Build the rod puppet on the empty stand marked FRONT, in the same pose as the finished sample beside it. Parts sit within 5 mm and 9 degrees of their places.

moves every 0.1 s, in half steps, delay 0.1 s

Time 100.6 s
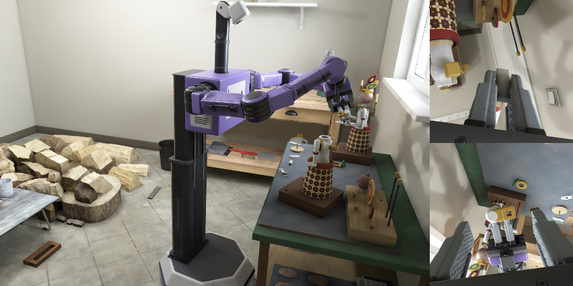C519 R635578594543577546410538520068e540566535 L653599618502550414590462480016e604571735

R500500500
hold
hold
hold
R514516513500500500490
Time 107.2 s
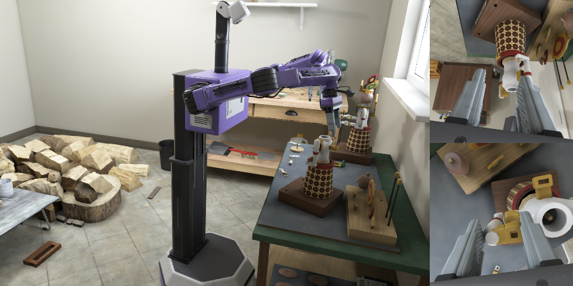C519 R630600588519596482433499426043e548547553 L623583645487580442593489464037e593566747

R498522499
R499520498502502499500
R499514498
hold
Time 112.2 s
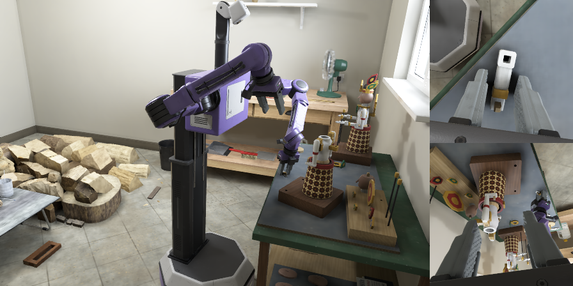C519 R555569533538586536421509560050e464567516 L595679648492596525596500528033e616583704

hold
hold
L500498500500500500467
hold
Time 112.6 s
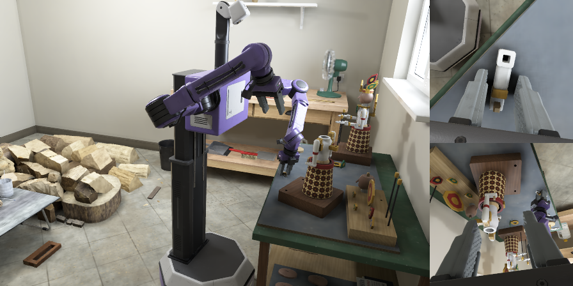C519 R555569533538586536421509560050e464567516 L596680648493597525596500528033e616583704

hold
L500500500
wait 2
L500474500500502500500
L499446498498506501500e500474516
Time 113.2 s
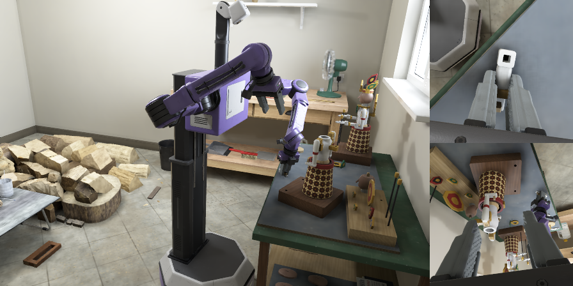C519 R555569533538586536421509560050e464567516 L596679648493597525596500528016e616583704

L500420485493528504500e500462516
L499414473489552507500e500468515
L500420461486574508500e501474502
L500432454485586506500e501482498
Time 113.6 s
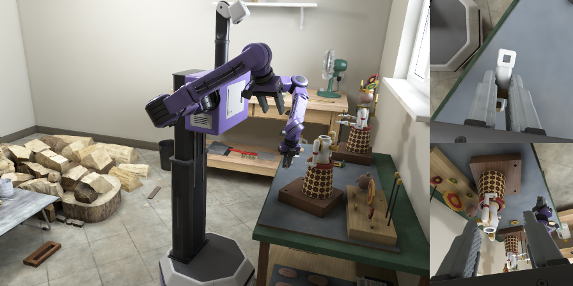C519 R555569534538586536421510560050e464567516 L596666645495598522600503508016e616577707

L501444452485592506500e502488493
L502452454485594504500e501494496
L500456456486594502500e501498496
L500458456487594499500
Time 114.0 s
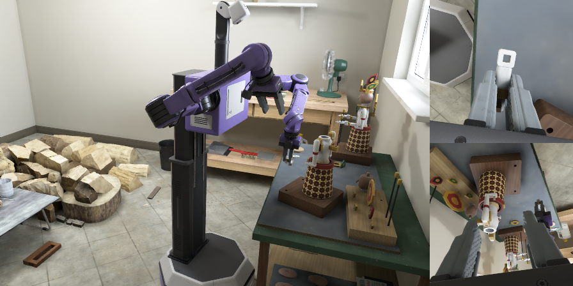C519 R555569533538586536421509560050e464567516 L596656637501599514589505455016e616575706

L500462456489592497500
L500462456491592496500e502500491
L500462456492594494500e502502491
L500464456493594491500e503500487
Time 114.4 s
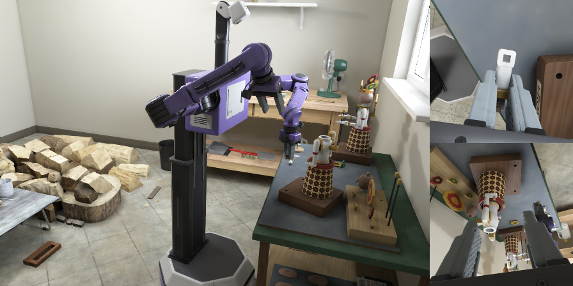C519 R555569533538586536421510560050e464567516 L596649629508600505551500414016e616574705

L500464454495594489500e502500483
L501462452497594488500e503498482
Re499500498 L501458450498594486500e502500479
L502458446498592484500e502500477
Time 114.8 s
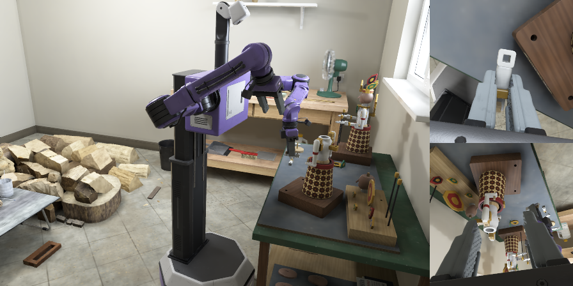C519 R555569534538586536421510560050e464567516 L596643621514599496496496400016e617574702

L500452440499590482500e503494466
L499446428501586481500e504488453
L498432409502570483500e499482428
L497418391501548487500
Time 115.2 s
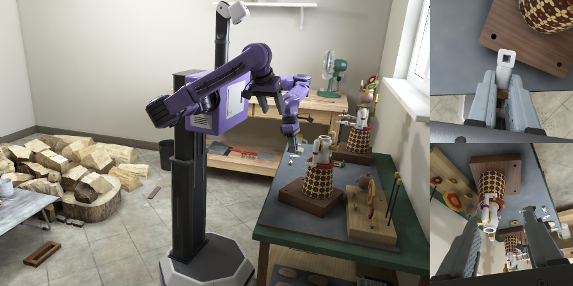C519 R555569534538586536421509560050e464567516 L596636612519597488451499413016e617573696

L497410374500526492500
L495410369e476454382
L494424371e468466384
L493446384498500501500e466482397
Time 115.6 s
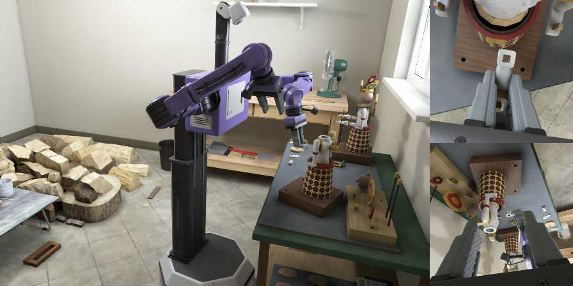C519 R555569533538586536421510560050e464567516 L596619588522596485433503426016e615566678

L496484410
L498518440
L500538469
L501542489
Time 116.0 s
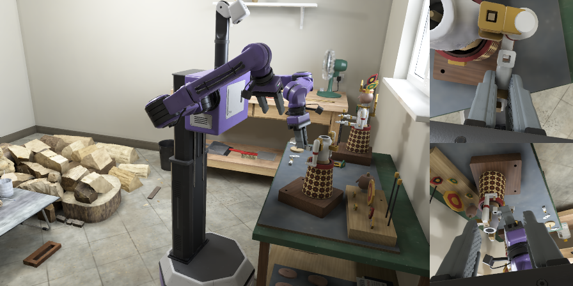C519 R555569533538586536421509561050e464567516 L594617573521596484432503426016e610565663

L501530498
hold
hold
hold
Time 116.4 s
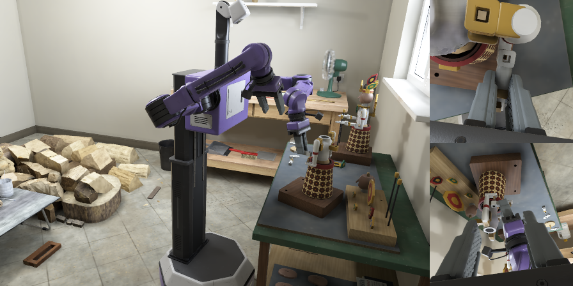C519 R555569533538586536421509560050e464567516 L595621572521596484433502426016e609567661

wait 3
L501500502
hold
L501500502
hold
hold
L500506500502500499500
L500514500
L500520500502500501500
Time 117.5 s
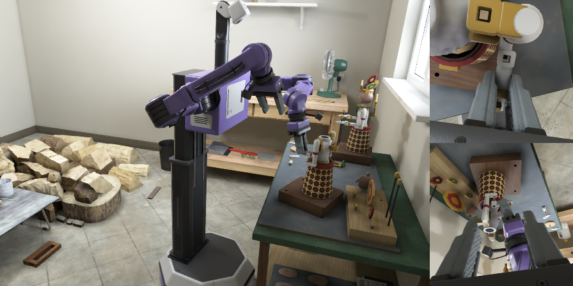C519 R555569533538586536421509560050e464567516 L595622573521596484433503426016e609567661

L501520502e499514496
L501514502e499512498
Re498500501 Le500510500
hold
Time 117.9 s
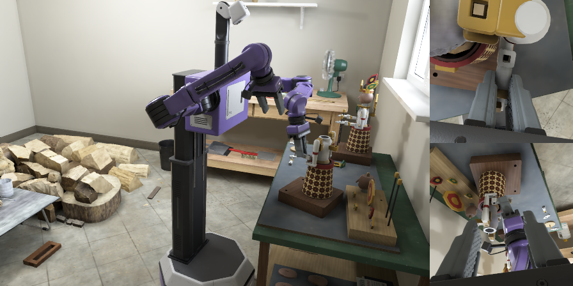C519 R555569533538586536421509560050e464567516 L595625573521597485433503426016e609569661

hold
hold
L500506500
L500510500
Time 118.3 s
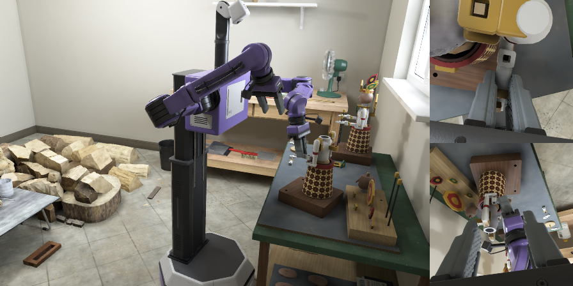C519 R555569533538586536421510561050e464567516 L595625573521597485433503426016e609570661

L501514502
L501514502
hold
L500504500500500500513
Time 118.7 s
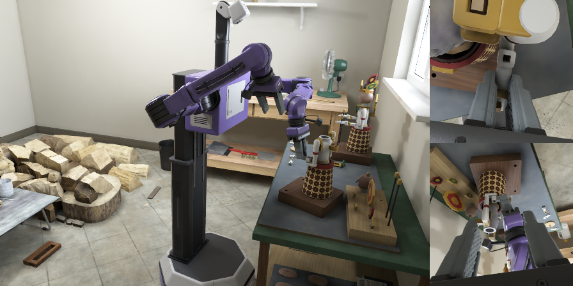C519 R555569533538586536421509560050e464567516 L595627573521597485433503426016e609571661

hold
hold
hold
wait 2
L495478504
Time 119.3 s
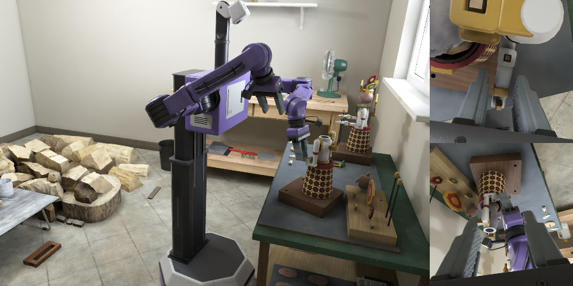C519 R555569533538586536421509560050e464567516 L595628573521597485433503426029e609571661

L490454509
L487432520498494501500e504460513
L487430535497486503504e507454525
L495446564494466508500e520462557
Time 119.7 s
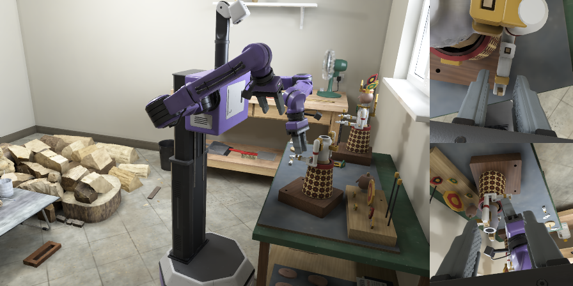C519 R555569533538586536421509560050e464567516 L593620575521597485434502425029e610567662

L507470592489446511500e528468586
L515494606484426517500e528474602
L520510609483414519500e524484610
L519518600484408523500e516488603
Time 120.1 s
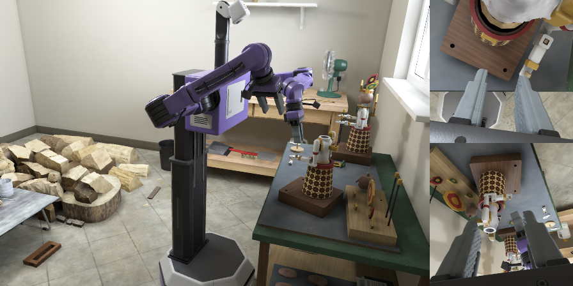C519 R555569533538585536421509560050e464567516 L594615587520597484456494410033e614561675

L517522591484406523500e510494597
L514522581484406523500e504494590
L513522577485406523500e501498587
L514522575486406523500e496498582
